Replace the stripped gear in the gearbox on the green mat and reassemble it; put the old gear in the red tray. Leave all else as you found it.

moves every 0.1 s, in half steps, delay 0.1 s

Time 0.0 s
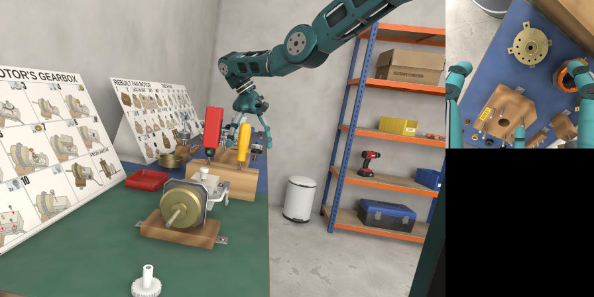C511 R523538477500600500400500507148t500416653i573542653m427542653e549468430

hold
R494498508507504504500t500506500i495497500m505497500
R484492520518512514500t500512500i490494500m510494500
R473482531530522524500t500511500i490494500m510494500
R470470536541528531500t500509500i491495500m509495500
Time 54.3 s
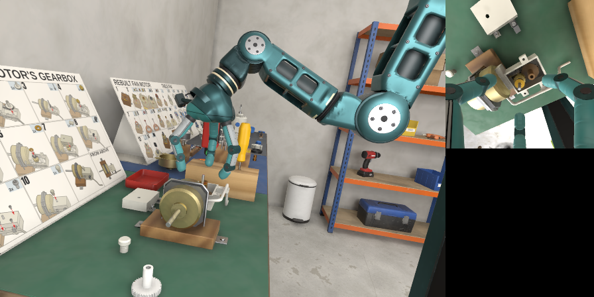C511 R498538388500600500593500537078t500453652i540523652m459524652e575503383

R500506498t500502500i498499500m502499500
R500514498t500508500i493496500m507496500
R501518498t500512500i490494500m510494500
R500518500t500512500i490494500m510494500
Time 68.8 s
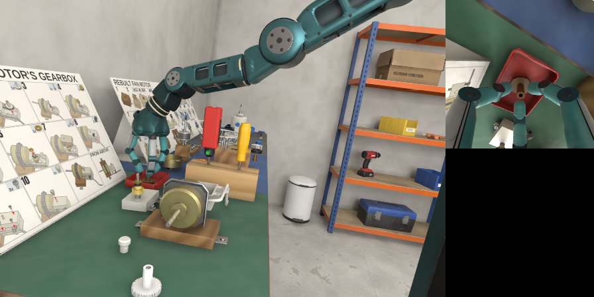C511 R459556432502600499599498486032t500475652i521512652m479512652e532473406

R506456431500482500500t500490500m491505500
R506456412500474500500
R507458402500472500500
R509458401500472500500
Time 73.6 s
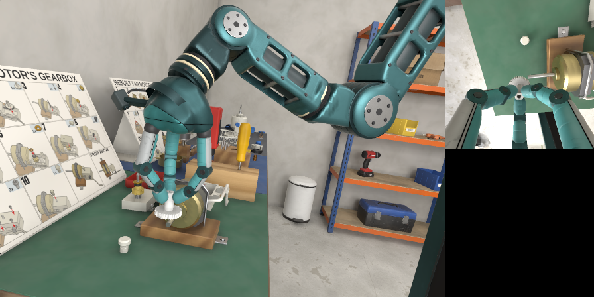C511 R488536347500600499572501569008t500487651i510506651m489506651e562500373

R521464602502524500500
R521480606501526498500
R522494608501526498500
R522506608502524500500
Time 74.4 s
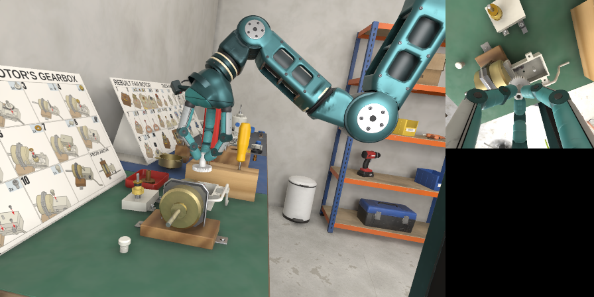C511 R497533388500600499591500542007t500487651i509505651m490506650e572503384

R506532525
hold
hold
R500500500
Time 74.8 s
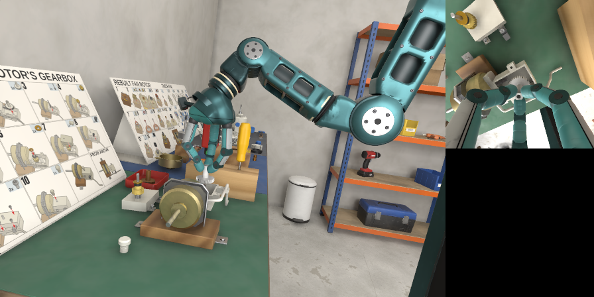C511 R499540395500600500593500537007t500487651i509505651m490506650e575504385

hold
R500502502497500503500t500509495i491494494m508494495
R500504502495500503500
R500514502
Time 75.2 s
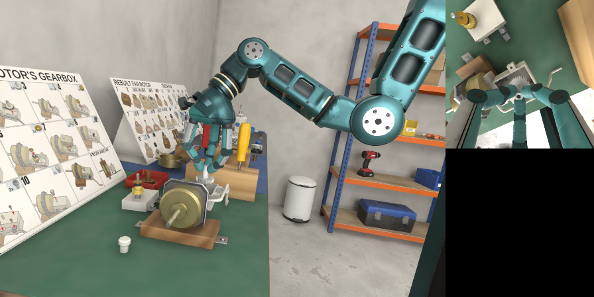C511 R498540395499600499593501537007t500487651i509505651m490506650e575504385

R500524502i491493495m508494496
R500530500i491493495m508494496
R500528500i491493495m508494495
R500526500i491493494m509494495
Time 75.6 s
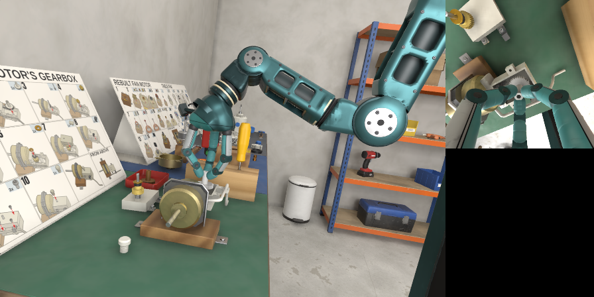C511 R499545395499600498593502537007t500487651i509505651m489506651e577505385

R500522500i491493494m508494495
R500514500i491493494m508494495
Ri491493494m508494495
Ri491493495m508493495
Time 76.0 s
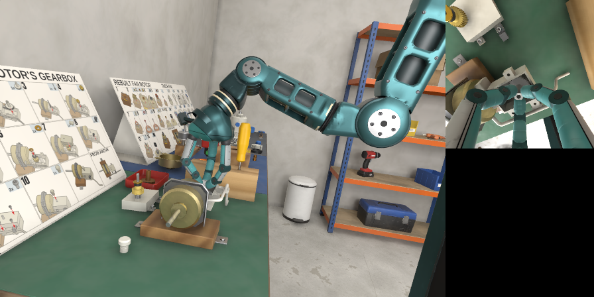C511 R499548395499600498593502537007t500487651i509505651m490506651e578505385

Ri491493495m508493495
Rt500507497i493495496m506495496
Rt500502499i498498499m502498499
R500498500t500499500i501500500m499500500
Rt500499500i501501500
Rt500498500i502501500m499501500
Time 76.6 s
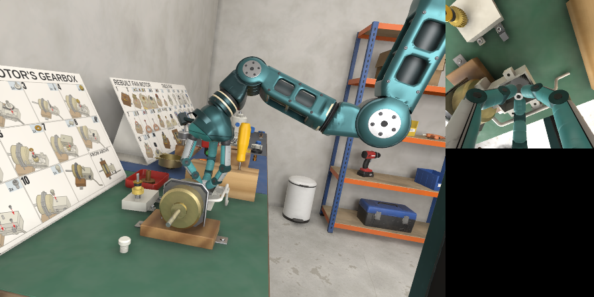C511 R499548395498600498593502537009t500486651i510506651m489507651e578505385

Rt500498500m498501500
R498498500t500494500i506504500m494503500
R500488500t500488501i512507501m489506501
R496476501t500484501i516509501m485509501
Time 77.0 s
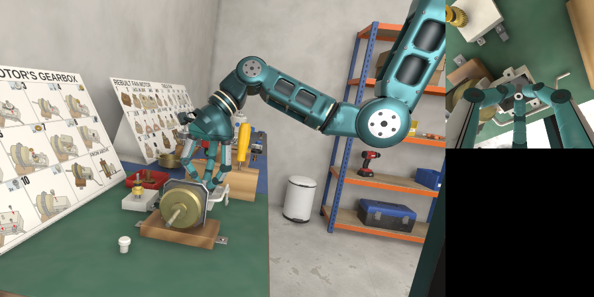C511 R499548395498600498593502537016t500482652i513507651m486508651e578505385

R475466500t500485501i515509501m485508501
R451464500
R421474498
R401488497501500498500
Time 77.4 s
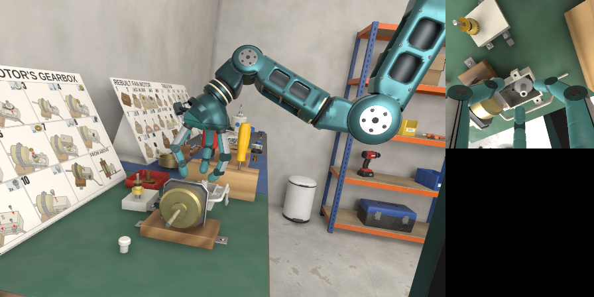C511 R494542395498600498593502537053t500465653i529517653m470517652e572504386

R388494496503500497500i501501500
R390496496
R411506497
R436516497
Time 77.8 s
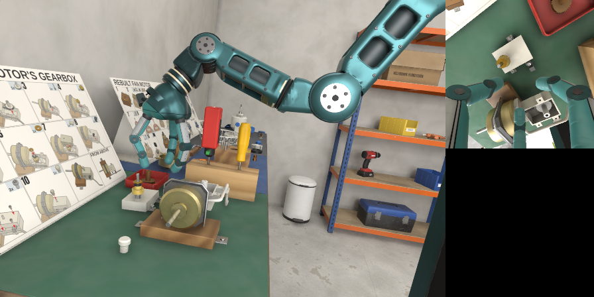C511 R470540395501600499593500537057t500464653i532518653m468518652e548493389

R467514500
R488506501500500502500
hold
hold
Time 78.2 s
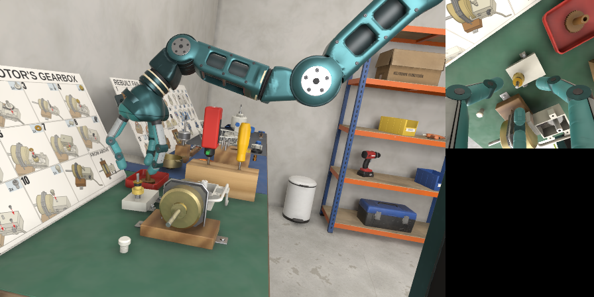C511 R464543394501600499593500537057t500463653i532518653m468518652e545490389

R495510497505500497500t500504500i497498500m502499500
R490520494508498492500t500509500i492496500m507496500
R492526494508498490500t500513500i489494500m510494500
R497524495504500493500t500513500i489494500m510494500
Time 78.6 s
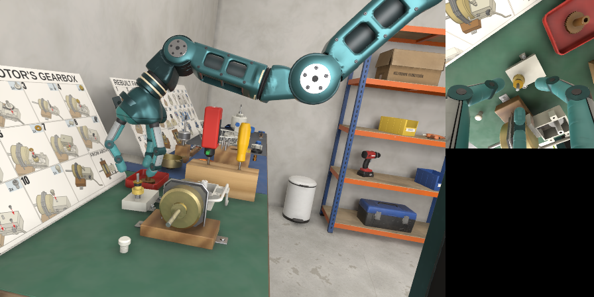C511 R463544394503600502593496537050t500468653i529517653m470517652e543489388

R500518498503500497500t500513500i489494500m510494500
R500510500t500511500i489494500m510494500
R500506500t500506500i495497500m510494500
R500502500t500504499i495497499m505497500
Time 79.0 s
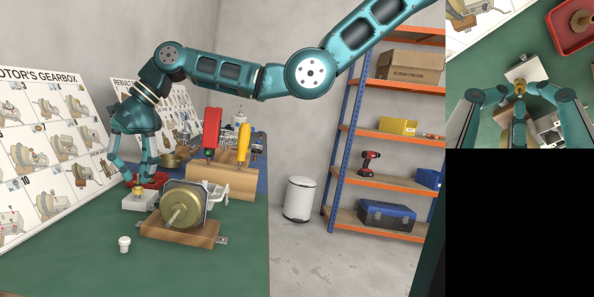C511 R463548394506600505592492537020t500484653i516509653m483510653e541487388

Rt500503499m501499499
Rt500506498i493496497m504498497
Rt500501500i498499500m502499500
Rt500501499i497498499m504498499
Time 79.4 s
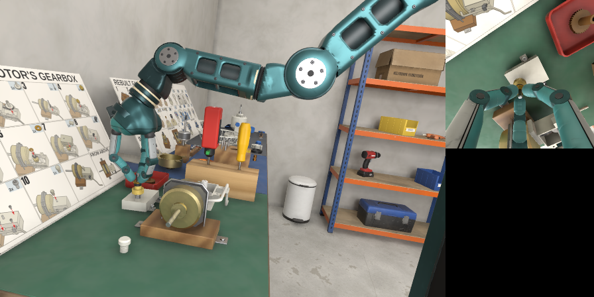C511 R463549394506600505592492537008t500489652i511506652m488507652e541488388

Rt500497501i501501501m500500501
hold
hold
hold
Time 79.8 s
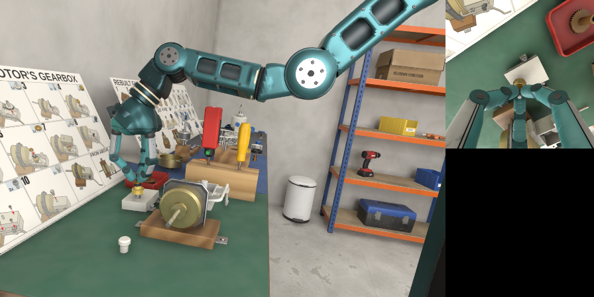C511 R463549394506600505592492537007t500488652i510506652m490506652e541488388

hold
Rt500501500
Rt500505500i496498500m503498500
hold
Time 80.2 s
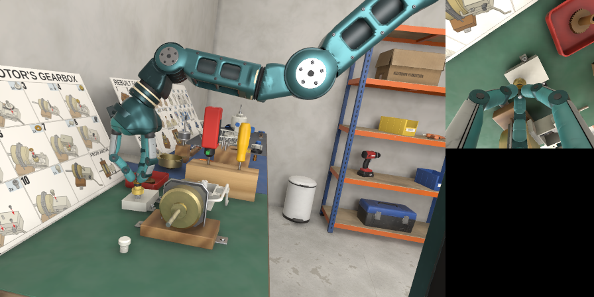C511 R463549394506600505592492537007t500488653i510506652m490506652e541488388

Rt500505500i496498500m504498500
Rt500502498i497498498m502499498
Rt500505497i493496496m506496496
Rt500508495i490494493m510494494
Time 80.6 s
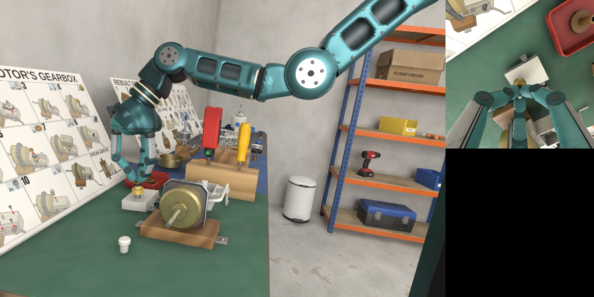C511 R463549394506600505592493537003t500491653i509505653m491505653e541488388

R500494500m509495495
R500482498
R514468497
R537456493499500502500i491495495
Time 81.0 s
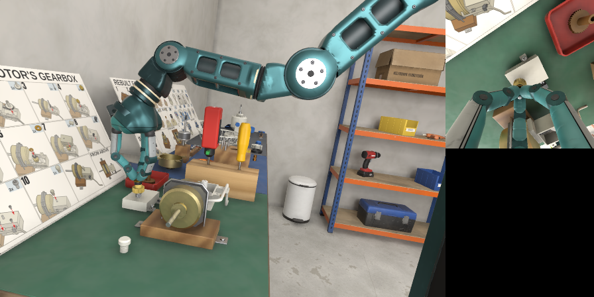C511 R463547393506600505592492537001t500492652i508504652m492505652e541488388

R566452490497500503500
R588450489497500505500
R602452488497502503500
R608454486495502503500
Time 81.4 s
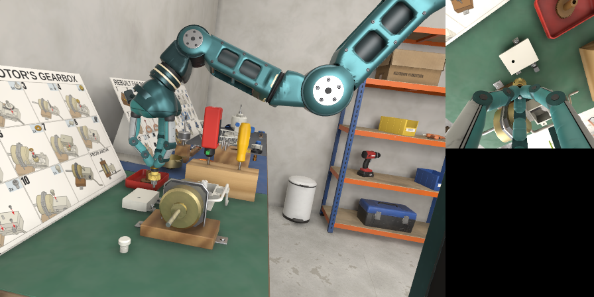C511 R474538392503600504593496538001t500492652i508504652m492505652e552495386

R598472487495500503500
R587498487
R560524492498500500500
R528540495
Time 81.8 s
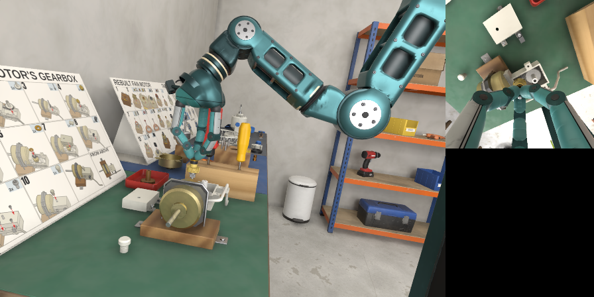C511 R494532389499600501593500537001t500492652i508504652m492505652e569503384

R506536499
hold
hold
hold
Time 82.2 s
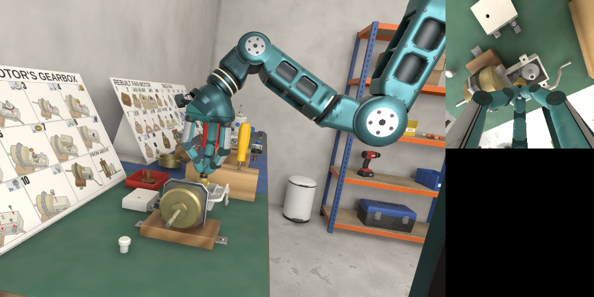C511 R497538388500600500593500537001t500492652i508504652m492505652e575504383

hold
R500500502
R499504504
R499512502
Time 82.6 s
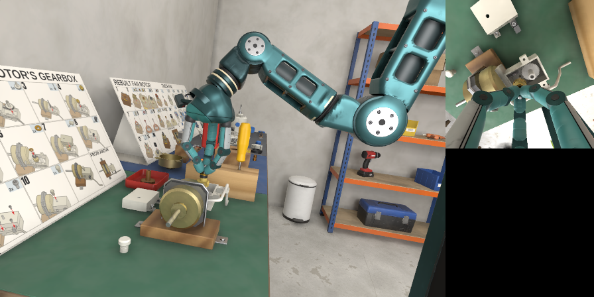C511 R498538388500600500593500537001t500492652i508504652m492505652e575504383

R500518500
R502518500
R502516500
R500510500
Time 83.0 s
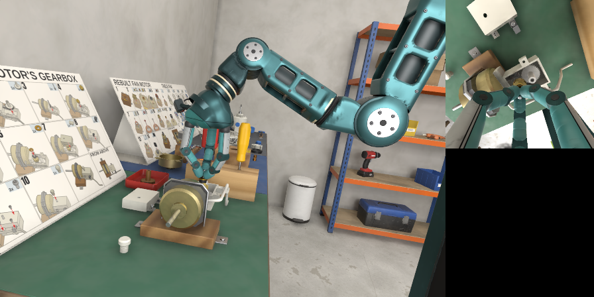C511 R498541389500600500593500537001t500492652i508504652m492505652e576505383

hold
hold
hold
R500502500
R500506500
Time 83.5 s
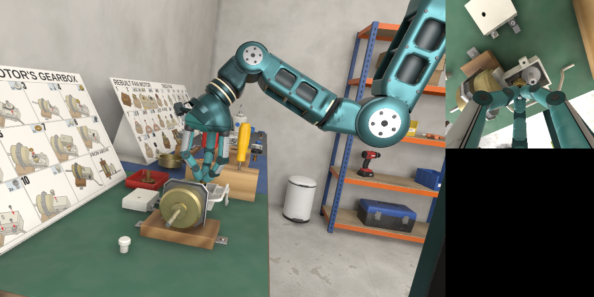C511 R497542389500600500593500537001t500492652i508504652m492505652e576505383

hold
R500504500
hold
R500502500
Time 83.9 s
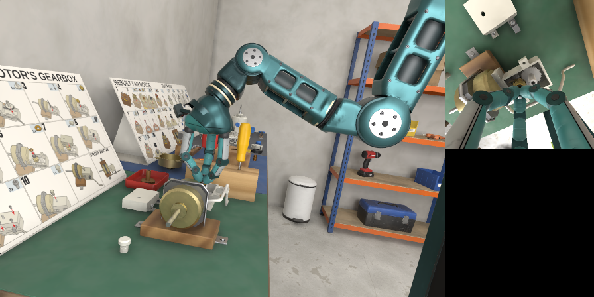C511 R497543389500600500593500537001t500492652i508504652m492505652e576505383

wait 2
Rt500503498i495498497m505497497
R500500500t500499500i499500500m501500500
Ri501500500m499501500
Rt500499500i501501500m498501500
R500500500t500498500i502501500m498501500
Rt500497500i503501500m498501500
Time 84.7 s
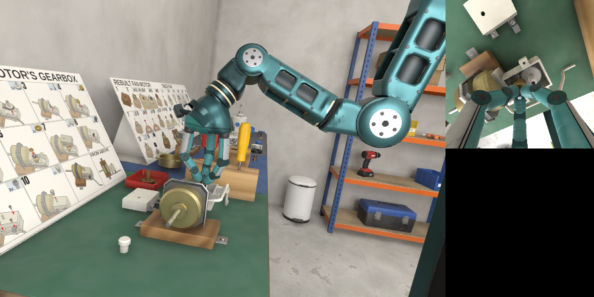C511 R498543388500600500593500537005t500490652i509505652m490506652e576505383

Rt500491500i507504500m493504500
R500498500t500487500i512507500m488507500
R500486500t500483500i515509500m485509500
R496474501t500482500i516509500m483510500
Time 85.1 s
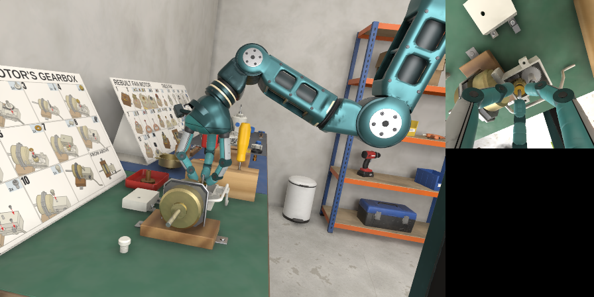C511 R498543388500600500593500537025t500479652i518510652m482511652e576505383

R481466507t500482500i516509500m483510500
R463466515501500498500t500486500i514508500m487508500
R436478524501500496500i509505500
R417498530502500493500
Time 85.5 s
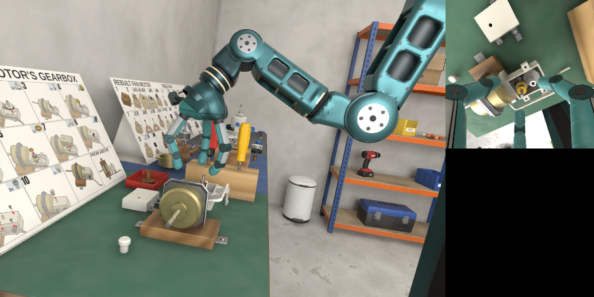C511 R493537390500600501593499537067t500458652i536521652m463521652e571503384

R413526531
R419546530503500495500
R425558529
R426558526503500497500
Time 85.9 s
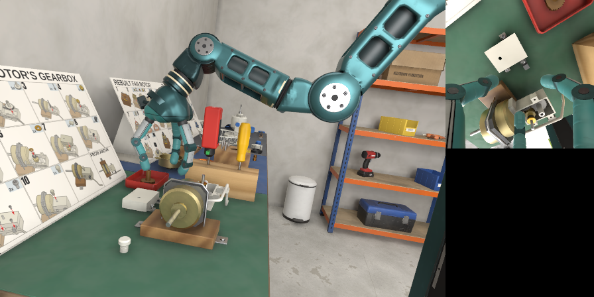C511 R475543397505600502593494537072t500456652i538522652m461522652e554496388

R440556523
R457546517
R478528510
R492510502
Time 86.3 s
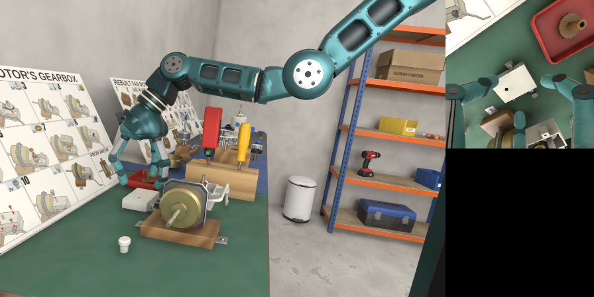C511 R464553401507600503593492537072t500456652i538522652m461522652e542488391

hold
hold
hold
R502516501497500505500
